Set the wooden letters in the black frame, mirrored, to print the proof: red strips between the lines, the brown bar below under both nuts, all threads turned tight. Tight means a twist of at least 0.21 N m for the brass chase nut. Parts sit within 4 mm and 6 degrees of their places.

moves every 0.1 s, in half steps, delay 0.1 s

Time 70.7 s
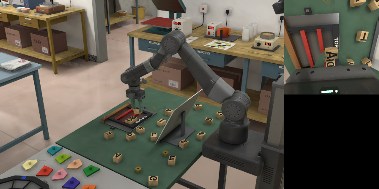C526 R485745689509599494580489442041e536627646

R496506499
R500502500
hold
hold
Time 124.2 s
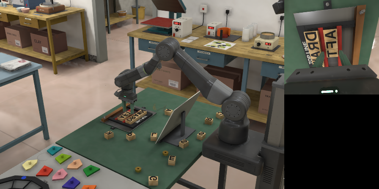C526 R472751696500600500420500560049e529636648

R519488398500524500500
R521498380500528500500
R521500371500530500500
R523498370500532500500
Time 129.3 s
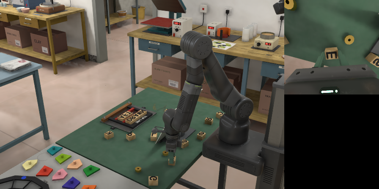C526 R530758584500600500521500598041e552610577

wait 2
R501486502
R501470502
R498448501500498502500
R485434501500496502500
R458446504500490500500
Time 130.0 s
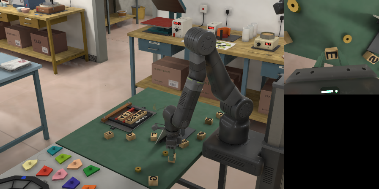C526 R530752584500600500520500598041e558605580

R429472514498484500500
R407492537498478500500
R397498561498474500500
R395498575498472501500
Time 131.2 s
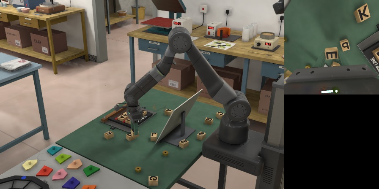C526 R484744630502600494465506594041e539614613

R491500630500472500500
R491498630498472500500
R491498630499470498500
R491498630500470498500
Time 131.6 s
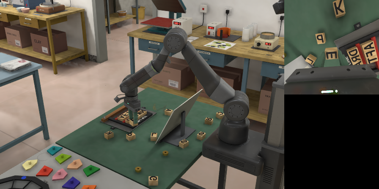C526 R481744658504600493446508584041e536620629

R490498627500470500500
R490498627498472500500
R491500623499472498500
R493500603500476498500
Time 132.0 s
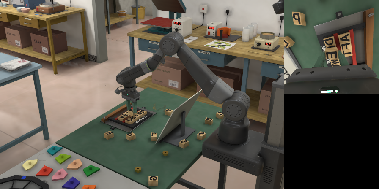C526 R479744686507600493429510570041e533629644

R496502575500482500500
R498504543502490500500
R500508518502496500500
R501506502
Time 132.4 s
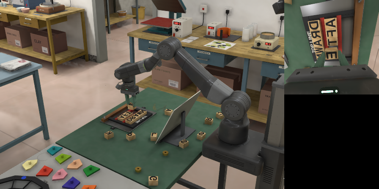C526 R477745704508599494420511559041e531638654

hold
R500500498
hold
hold
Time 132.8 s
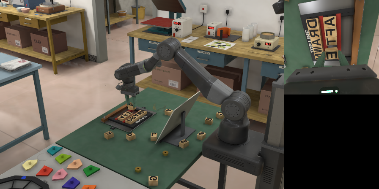C526 R477746705508599494420510559041e530639654

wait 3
R502498499
R503498497
hold
hold
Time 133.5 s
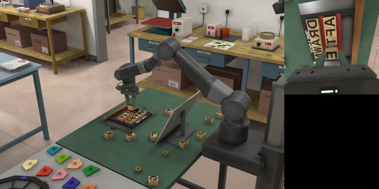C526 R477746704508599494420510559041e530639654

hold
R502506499
R502514499
R500518498
R500518498
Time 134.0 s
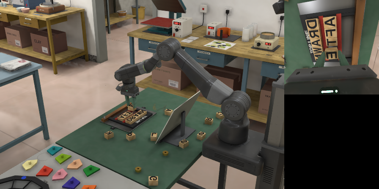C526 R477748704508599494420510559041e530639654

R500516498
R499514498
R499508498
R498504500500500502500
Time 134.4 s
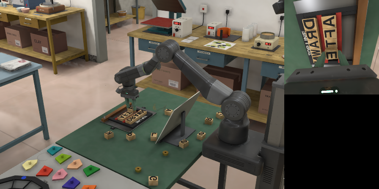C526 R477752704508599494420510559041e529642655

R500504500503500505500
R502506500506500510500
R502508499508500510500
R502512499508500510500
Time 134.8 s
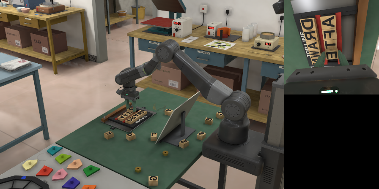C526 R477753704505600496419506559041e529641655

R500512498
R502506500503500503500
R502504500501500502500
hold
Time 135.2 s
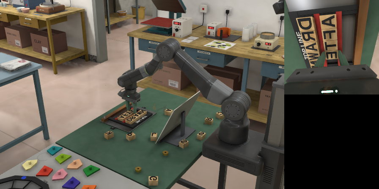C526 R477756704500600500419500559041e530639654

hold
R500500498500500500510
R500500498500500500508
hold
hold
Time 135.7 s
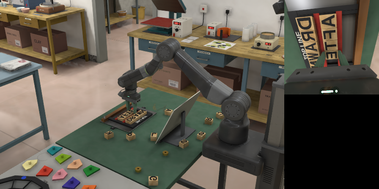C526 R477756704500600500419500559042e530639654

hold
hold
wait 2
R502484500
R504470499500500500505
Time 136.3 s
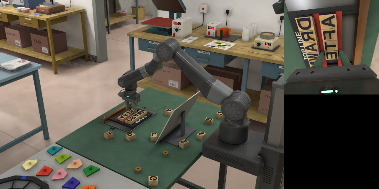C526 R477756704500600500419500559049e530639654

R519456498
R537454499500498500500
R570468499498498501500
R601488498498498501500
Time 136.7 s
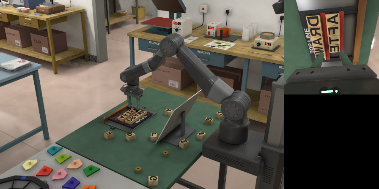C526 R482747704499600500419500558054e534633653

R620498498498496501500
R627498496498494501500
R630500497498496501500
R630500497498496501500
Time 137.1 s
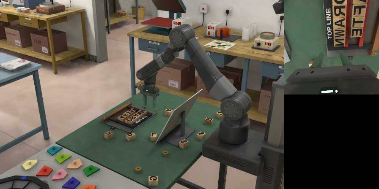C526 R508747703498600498417500556054e546622654

R630498497498496501500
R630498497498496501500
R630500497498496500500
R629500494498494500500
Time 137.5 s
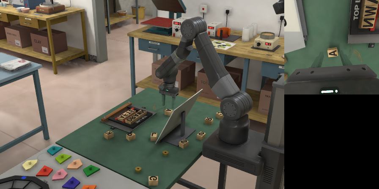C526 R537747703496600496415499553054e560613656

R627498486496494501500
R625498475
R618498455498496500500
R611500434498496500500
